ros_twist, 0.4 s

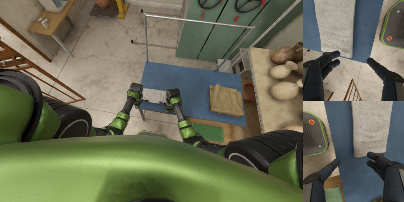R 412 -82 880, 29 0 -96, 96 0 29, 64, tips 0 -42 146, 12 40 146, -12 40 146. L 412 164 880, 29 0 -96, -96 0 -29, 64, tips 0 41 145, 12 -40 147, -12 -40 146. Base. Camera 87 9 1800, 35 6 -94, 16 -99 0

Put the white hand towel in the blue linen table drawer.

right_twist: {linear: {x: 0.054, y: -0.001, z: -0.036}, angular: {x: 0.00, y: 0.18, z: -0.01}}
right_gripper: {position: 0.065}
right_thumb: {thumb_x: 0.000, thumb_y: 0.000, thumb_z: 0.000}
right_index: {index_x: 0.000, index_y: 0.000, index_z: 0.000}
right_middle: {middle_x: 0.000, middle_y: 0.000, middle_z: 0.000}
left_twist: {linear: {x: 0.057, y: 0.000, z: -0.036}, angular: {x: 0.00, y: 0.18, z: 0.00}}
left_gripper: {position: 0.065}
left_thumb: {thumb_x: 0.000, thumb_y: 0.000, thumb_z: 0.000}
left_index: {index_x: 0.000, index_y: 0.000, index_z: 0.000}
left_middle: {middle_x: 0.000, middle_y: 0.000, middle_z: 0.000}
cmd_vel: {linear: {x: 0.000, y: 0.000}, angular: {z: 0.000}}
